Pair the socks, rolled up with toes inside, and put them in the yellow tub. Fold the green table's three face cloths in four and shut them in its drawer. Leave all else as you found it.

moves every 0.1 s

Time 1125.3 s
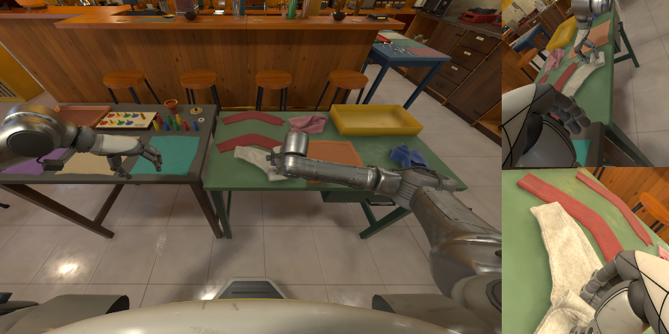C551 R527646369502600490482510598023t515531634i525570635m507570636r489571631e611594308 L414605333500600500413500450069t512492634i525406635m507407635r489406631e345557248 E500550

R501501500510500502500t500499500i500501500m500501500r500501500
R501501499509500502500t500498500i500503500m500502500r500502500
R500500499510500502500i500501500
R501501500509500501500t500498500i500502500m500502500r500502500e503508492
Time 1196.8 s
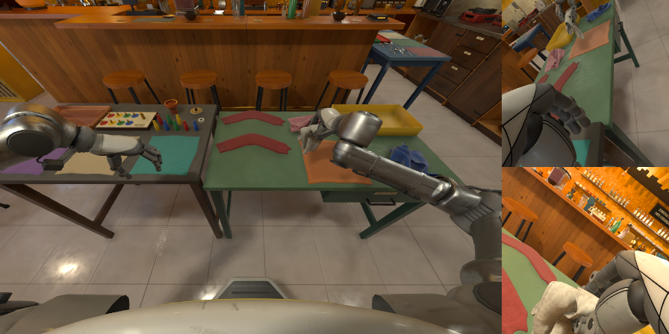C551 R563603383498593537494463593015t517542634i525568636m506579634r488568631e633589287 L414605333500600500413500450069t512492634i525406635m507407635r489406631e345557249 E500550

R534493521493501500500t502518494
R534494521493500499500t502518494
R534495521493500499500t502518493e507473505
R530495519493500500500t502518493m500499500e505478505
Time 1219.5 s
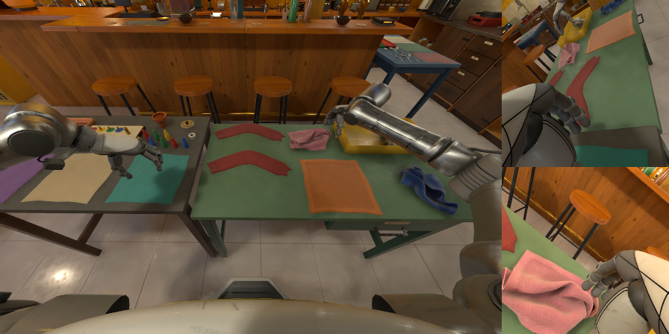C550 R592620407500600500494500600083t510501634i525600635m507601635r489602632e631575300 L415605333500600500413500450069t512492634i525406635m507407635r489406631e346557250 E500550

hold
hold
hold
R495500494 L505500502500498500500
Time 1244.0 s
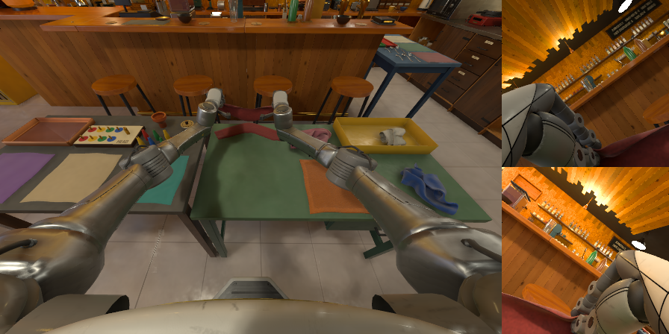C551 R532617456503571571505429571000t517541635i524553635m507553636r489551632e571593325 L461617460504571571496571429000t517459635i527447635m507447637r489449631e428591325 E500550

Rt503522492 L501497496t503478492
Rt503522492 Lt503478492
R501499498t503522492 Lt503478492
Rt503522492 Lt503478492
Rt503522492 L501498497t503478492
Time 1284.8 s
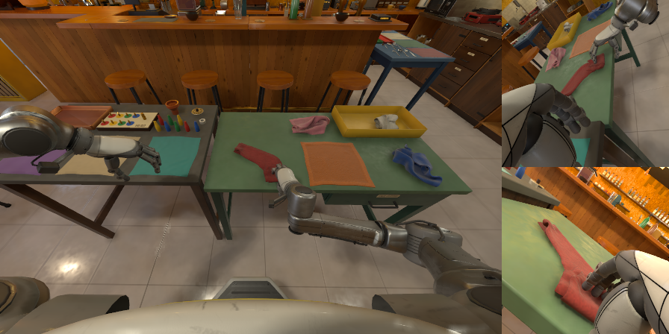C551 R528652354496594535488465593085t510501634i525601635m506602635r489602632e616617281 L414604331500600500413500450071t512492634i525406636m506405635r488405631e348525249 E500550

R502509499502500501500
R501506498503500501500
R501504496504500501500i500499500m500499500
R502504495506500501500t500501500i500498500r500497500
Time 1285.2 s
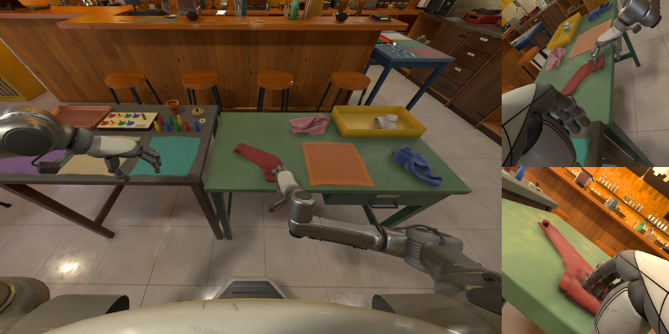C550 R528654354495592540489460591086t510501634i525602635m506603635r489602632e616618278 L414604331500600500413500450071t512492634i525406636m506405635r488405631e348525249 E500550

R502505494508500501500t500507500i500494500m500497500r500494500
R502506492510500501500t500501499i500498500m500498500r500500499
R502507491512500502500t500503500i500496501m500497500r500498500
R502508491513500502500t500497500i500499501r500502500
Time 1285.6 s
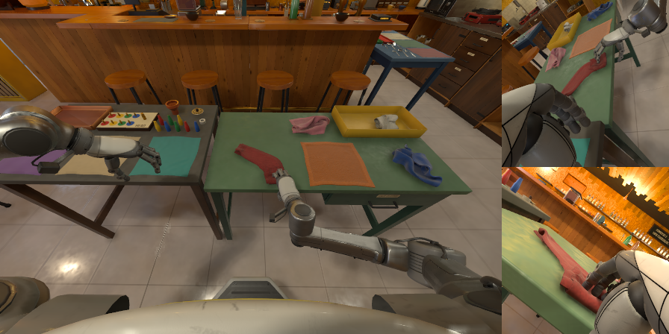C550 R529656352493584554490446584081t511504634i525601635m506602635r489599631e616622271 L414604331500600500413500450071t512492634i525406636m506405635r488405631e348525249 E500550

R502508492513500502500t500499500m500497500e500508484
R502507492513500502500m500496500
R502507493513500502500i500498500m500497500
R502507493513500502500t500502500i500499500m500499500r500498500
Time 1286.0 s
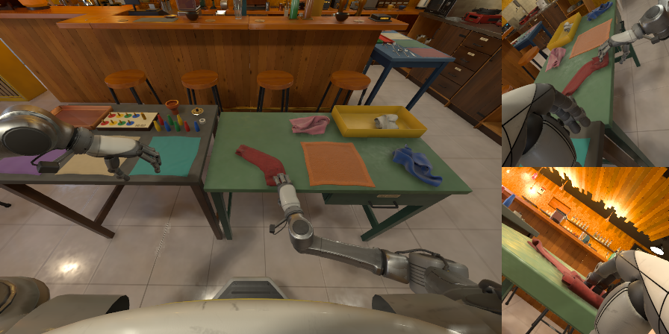C550 R529658350491572569491431572082t511503634i525602636m507601635r489600632e616625264 L414604331500600500413500450071t512492634i525406636m506405635r488405631e348525249 E500550

R501507493513500502500t500507500i499496500m500498500r500496500
R501506493513500502500t500501500i500497500r500499500
R502505494513500502500t500503500r500498500
R502505494513500502500t500498500i500496500m500496500r500499500
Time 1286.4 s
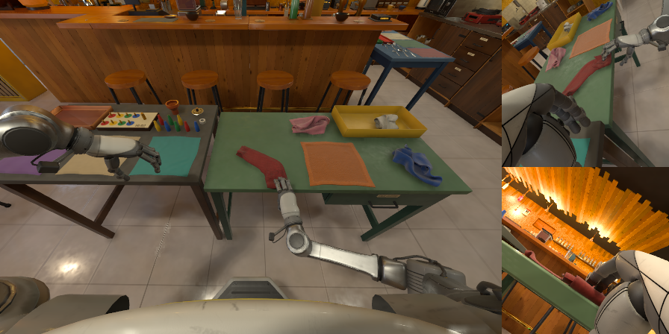C550 R529659348490558581493418557078t511506634i525600635m507601635r489598631e614628261 L414604331500600500413500450071t512492634i525406636m506405635r488405631e348525250 E500550

R501506495513500502500t500499500i500498500m500498500e494502503
R501505495513500502500t500501500m500499500r500498500
R501505495513500501500t500506500i500496500m500498500r500496500
R501504495513500501500t500501500i500497500r500499500
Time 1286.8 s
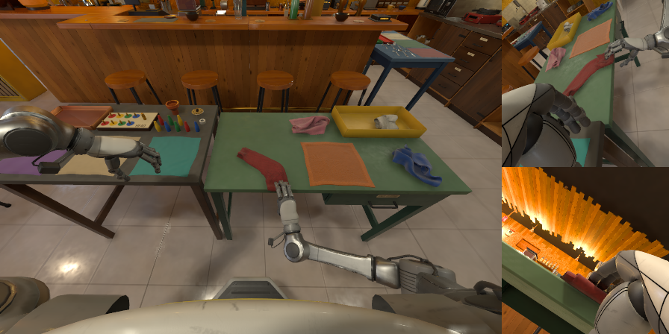C550 R529661347489541590495409541074t512509634i525599635m507600635r489597631e611630261 L414604331500600500413500450071t512492634i525406636m506405635r488405631e348526250 E500550

R501503495513500502500t500501500i500494500m500495500r500497500
R502503495513500502500m500495500
R502502496513500502500t500501500i500494500m500495500r500496500
R501502496512500502500t500499500i500498500m500499500
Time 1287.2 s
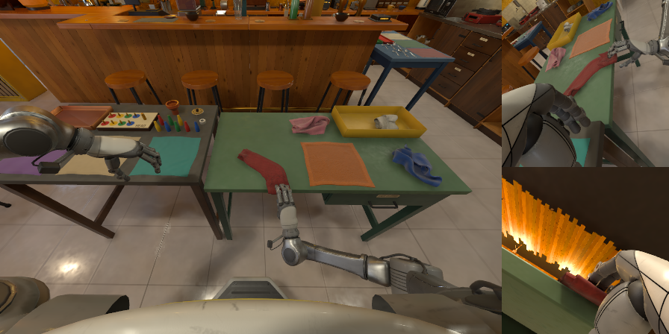C550 R529661345488523596498403523071t512509634i525596635m507596635r489595631e607632263 L414604331500600500413500450071t512492634i525406636m506405635r488405631e348526250 E500550

R501501496510500501500t500505500i499496501m500499500r500495500
R501501496507500501500t500501500m500499500r500499500
R501500497505500501500t500501500i500496500m500495500r500498500
Rt500505500i500496500m500498500r500496500
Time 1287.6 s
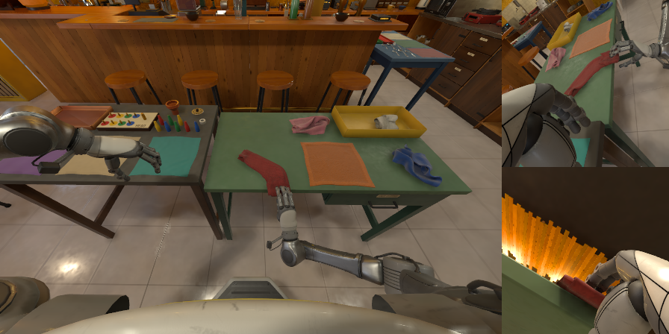C550 R529661344487514598499401514068t512510634i525594635m507595635r489594631e603634264 L414604331500600500413500450071t512492634i525406636m506405635r488405631e348526250 E500550

R501500499501500500500t500499500i500500499r500499500
Rt500499500i500499500r500499500
Ri500497500m500496500
Rm500495500
R501499500t500502500i500496500m500497500r500497500
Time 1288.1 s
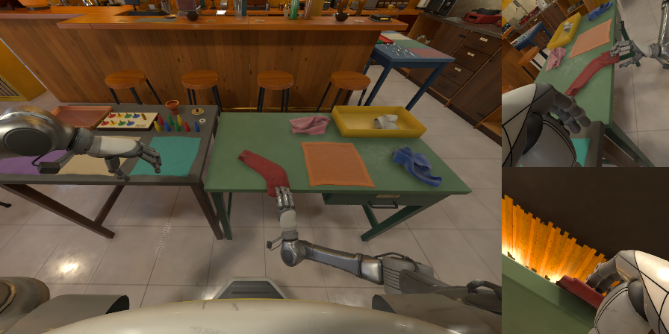C550 R529661344487513598499401513067t512511634i525594635m507594635r489593631e603634264 L414604331500600500413500450071t512492634i525406636m506405635r488405631e348526250 E500550

R501498500501501500500i500495500m500495500r500496500
R501497499t500504500i500497500m500499500r500495500
R501497499501501500500t500499500i500499500r500499500
R501497499501501501500t500502500i500496500m500497500r500497500
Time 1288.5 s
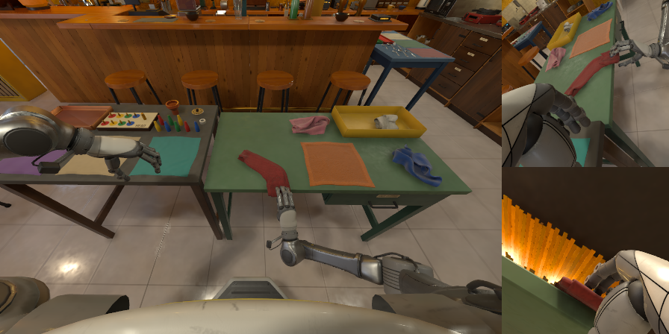C550 R530660344489512599498401512063t512513634i525592635m507593635r489590631e603634264 L414604331500600500413500450071t512492634i525406636m506405635r488405631e348526250 E500550

R500496499502502501500t501504500i500495500m500495500r500495500
R500496499t501504500i500495500m500493500
R500496499502501500500t501504500i500495500r500495500
R501496499502501500500t501504500i500495500m500495500r500495500
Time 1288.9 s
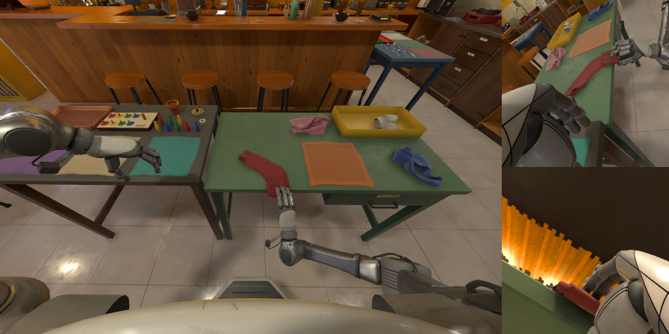C550 R529659344490510599499400510052t513517634i525585635m507586635r489584632e602634264 L414604331500600500413500450071t512492634i525406636m506405635r488405631e348525250 E500550

R501496499i500495500m500495500r500495500
R501496498501501500500t501503500i500495500m500495500r500495500
R500496498t501504500i500495500m500495500r500495500
R500496498501501500500t501506500i500495500m500495500r500494500
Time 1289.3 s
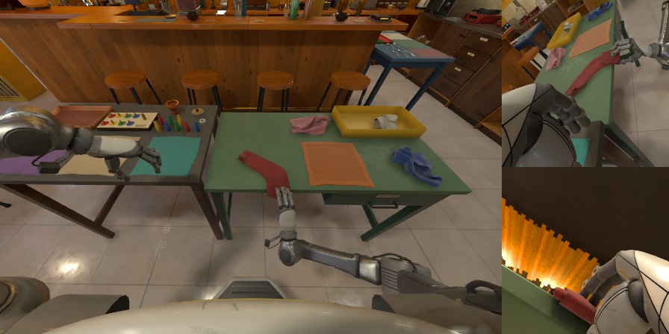C550 R529657344492509599499400509042t514522634i525579635m506580635r489578632e602634263 L414604331500600500413500450071t512492634i525406636m506405635r488405631e348525250 E500550

R501497498t501504500i500495500m500495500r500494500
R501497498t501505500i500495500m500495500r500494500
R501496499501501500500i500495500m500495500r500495500
R500496499t501506500i500495500m500495500r500494500
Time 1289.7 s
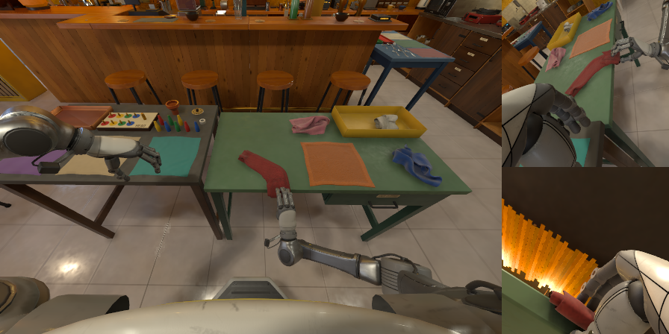C550 R529656344493508599499400507030t515527634i525573635m506574636r489571632e602634263 L414604331500600500413500450071t512492634i525406636m506405635r488405631e348525250 E500550

R500496499t501504500i500495500m500494500
R501496499499500500500t501505500i500495500m500494500r500495500
R501496499i500495500m500494500
R501497499499500500500t501506500i500494500m500494500r500495500
